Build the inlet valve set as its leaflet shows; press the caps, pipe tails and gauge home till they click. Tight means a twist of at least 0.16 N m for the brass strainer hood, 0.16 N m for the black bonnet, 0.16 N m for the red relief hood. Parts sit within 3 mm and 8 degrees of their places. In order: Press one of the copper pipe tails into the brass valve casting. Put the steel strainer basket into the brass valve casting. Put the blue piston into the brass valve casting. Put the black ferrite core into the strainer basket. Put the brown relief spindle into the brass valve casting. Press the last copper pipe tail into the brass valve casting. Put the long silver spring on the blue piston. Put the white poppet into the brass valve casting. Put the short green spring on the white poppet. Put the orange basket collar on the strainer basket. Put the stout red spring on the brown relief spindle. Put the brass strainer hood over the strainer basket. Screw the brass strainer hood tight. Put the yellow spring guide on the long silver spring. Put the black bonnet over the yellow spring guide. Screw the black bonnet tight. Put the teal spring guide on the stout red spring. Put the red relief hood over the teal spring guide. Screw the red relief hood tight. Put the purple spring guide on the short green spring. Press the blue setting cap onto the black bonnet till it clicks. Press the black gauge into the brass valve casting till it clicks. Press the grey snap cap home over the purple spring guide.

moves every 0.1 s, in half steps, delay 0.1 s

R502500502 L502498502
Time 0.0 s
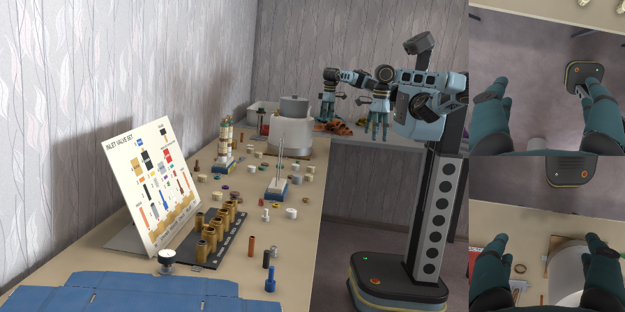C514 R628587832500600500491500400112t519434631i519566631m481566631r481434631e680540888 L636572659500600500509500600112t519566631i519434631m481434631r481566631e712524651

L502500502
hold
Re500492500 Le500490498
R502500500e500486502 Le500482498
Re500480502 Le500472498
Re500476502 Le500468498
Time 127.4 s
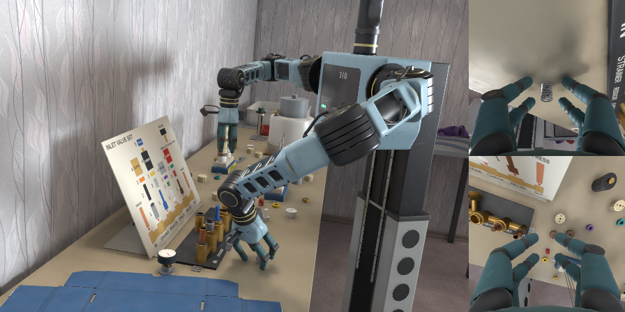C514 R498582609500600500489500599023t519480631i519520631m481520631r481480631e538520674 L522627508532589533428500569043t518530631i519471631m481473631r481527631e551534447

L502476500t500494499i500510498m500509498r500490498
L502466500t500488497i500518495m500517495r500482495
L502462500t500498500i500500501m500498500r500502500
L502460500i500495502
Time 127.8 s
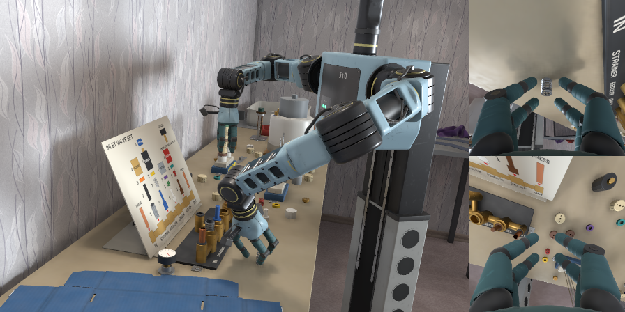C514 R498582609500600500489500599023t519480631i519520631m481520631r481480631e538520674 L522622508531589533428500569024t518522629i519482629m481483628r481516629e552532446

L502462500
L502472500i500495501r500506501
Lt500501500
hold
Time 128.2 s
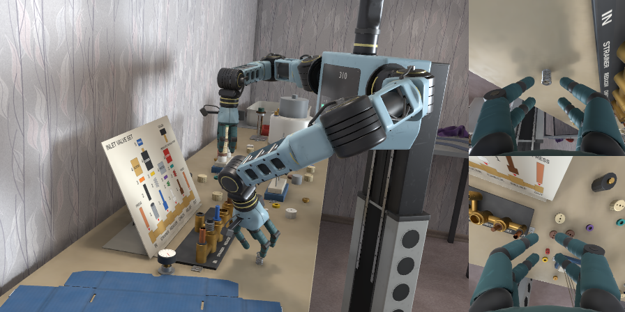C514 R498582609500600500489500599023t519480631i519520631m481520631r481480631e538520674 L522618508531589533428500569038t518527631i519473631m481473631r481527631e553529445

hold
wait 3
L516494510480510524500t500496499i500507498m500505499r500494499
L530494520462520546500t500484495i500525491m500524492r500476492
L538506528452526558500t500494499i500510498m500509498r500491498e460450532
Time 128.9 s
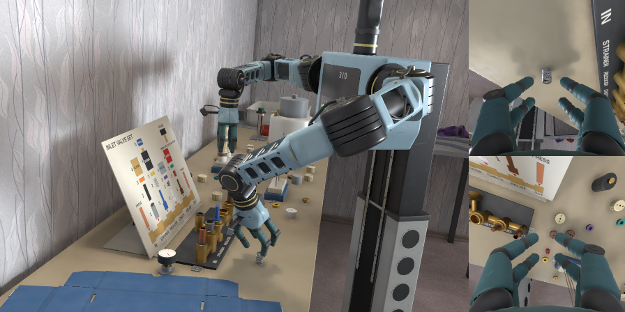C514 R498582609500600500489500599023t519480631i519520631m481520631r481480631e538520674 L523617508528592527429500571034t518525630i519475631m481475631r481525631e552526445

L536524530454526554500t500483494i500526489m500526489r500474489e448466546
L524534524468520540500t500507503i500489504m500490504r500511504
L514538514480512524500t500507503r500512504
L506534506
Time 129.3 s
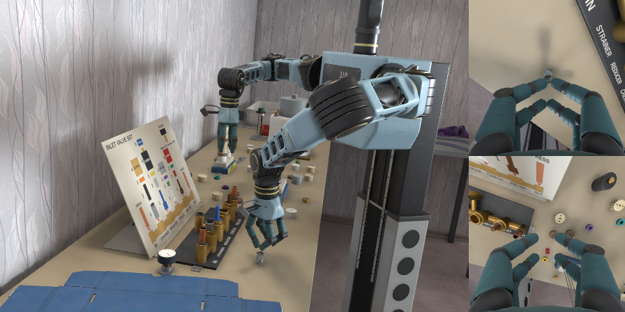C514 R498582609500600500489500599023t519480631i519520631m481520631r481480631e538520674 L527621512504600503439500579009t518516629i519490627m481489627r481511627e545523451

L504528500e498528506
L502518498e506528498
Le510526494
hold
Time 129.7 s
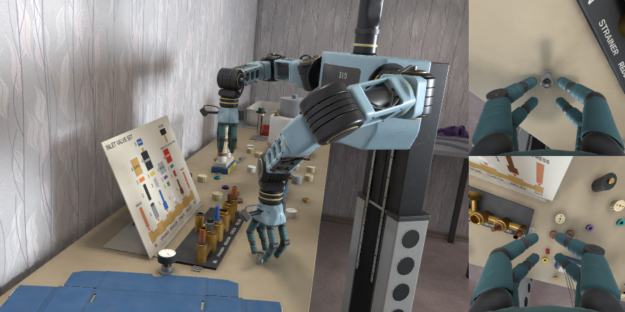C514 R498582609500600500489500599023t519480631i519520631m481520631r481480631e538520674 L528625512501600500440500580030t518523631i519477631m481477631r481523631e545527452

hold
L502500500
hold
hold
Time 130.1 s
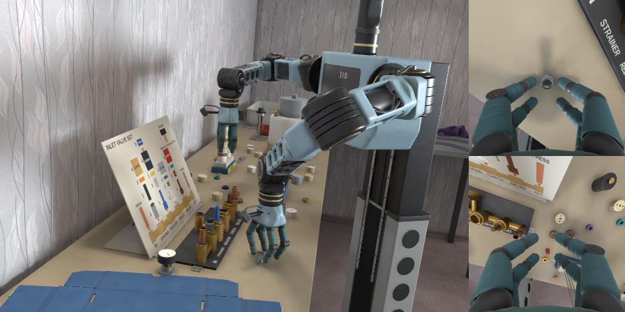C514 R498582609500600500489500599023t519480631i519520631m481520631r481480631e538520674 L528626512501600500440500580030t518523631i519477631m481477631r481523631e546528452

Lt500495500i500505500m500505500r500496500
L502500500
Lt500495500i500505500m500505500r500496500
Lt500495500i500505500m500505500r500496500
Lt500496500i500504500m500504500r500496500
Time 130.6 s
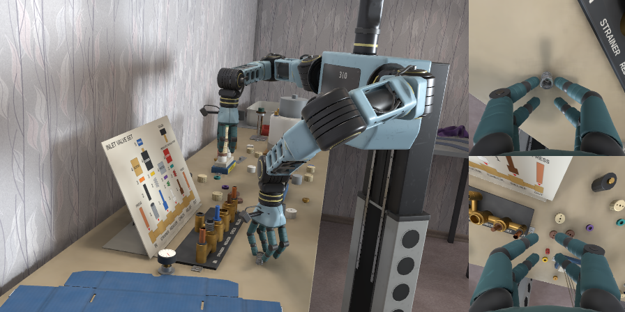C514 R498582609500600500489500599023t519480631i519520631m481520631r481480631e538520674 L528626512501600500440500580019t518517631i519482631m481482631r481519631e546528452

Lr500496500
Lt500494498i500509497m500509497r500492498
Lt500485493i500524489m500523489r500478490
Lt500479489i500532482m500529483r500472484
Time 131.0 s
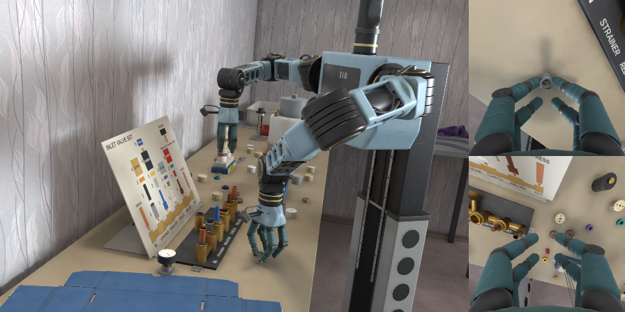C514 R498582609500600500489500599023t519480631i519520631m481520631r481480631e538520674 L528626512501600500440500580014t518514631i519485631m481492629r481510629e546528452

L502494500t500484492i500525487m500518490r500482490
L498472504t500486495i500523490m500511495r500489495
L490444510500498502500t500488496i500520491m500509496r500491496
L468414532500494502500t500489497i500519492m500508497r500493497
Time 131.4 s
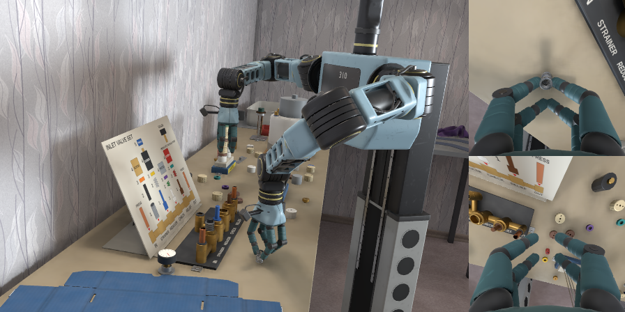C514 R498582609500600500489500599023t519480631i519520631m481520631r481480631e538520674 L527623513501600500440500580013t518514630i519485631m481495627r481507627e546526451

L442396556500490502500t500490497i500517493m500506498r500494498
L422392578500486500500t500493497i500513495m500502499r500498499
L407396591500484500500t500494498i500510496m500499500r500501500
L399404599500482500500t500496499i500508498m500498501r500502501
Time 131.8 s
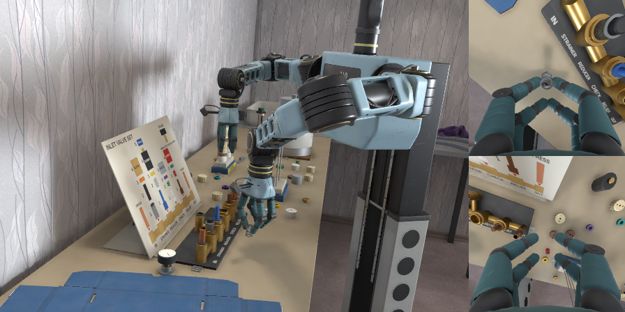C514 R498582609500600500489500599023t519480631i519520631m481520631r481480631e538520674 L516607523500600500435500576014t518514631i519485631m481494628r481508628e540520458

L401414599502482500500t500496499i500506498m500497501r500503501
L416436586502484500500t500497499i500505498m500496501r500504501
L436458568502488502500t500497499i500505498m500496501r500504501
L460484544502492502500t500498499m500496501r500504501
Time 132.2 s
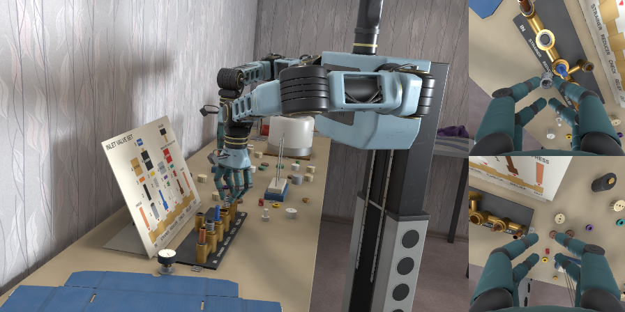C514 R498582609500600500489500599023t519480631i519520631m481520631r481480631e538520674 L502596537501600500429501570015t518515631i519484631m481491629r481512629e533518471

L478502524t500497499m500499501r500501501
Lt500495498i500509497m500503499r500497499
L498508502t500492497i500512495m500507497r500493497
Lt500491497i500513495m500507497r500492497
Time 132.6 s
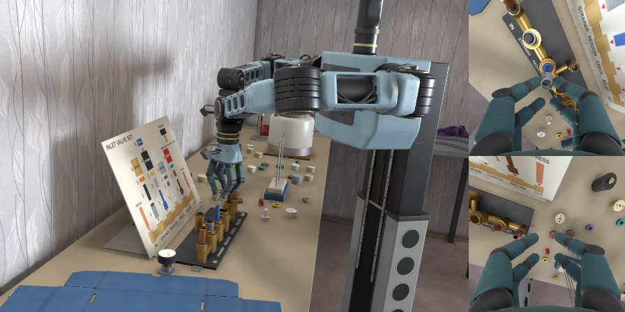C514 R498582609500600500489500599023t519480631i519520631m481520631r481480631e538520674 L499596540500600500427500569014t518515631i519485631m481492629r481511629e532519474

Lt500492497r500495498
L502500498i500511496m500502499
Lt500494498m500501500r500499500
Li500510497m500500501r500500501
Li500509497r500501500
Lt500495498m500499500r500501500
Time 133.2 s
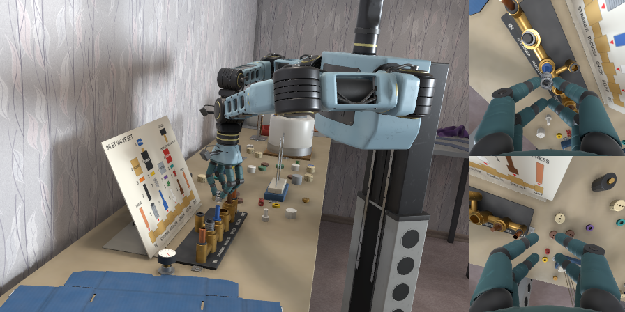C514 R498582609500600500489500599023t519480631i519520631m481520631r481480631e538520674 L499596540500600500427500569014t518514631i519484631m481494628r481508628e532519474

Lt500496499i500507498m500498501r500502501
Lt500497499i500506498m500497501r500503501
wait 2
L502500498
L502504498t500495499i500508498m500501500r500499500
L502508498i500509497m500502499r500498499
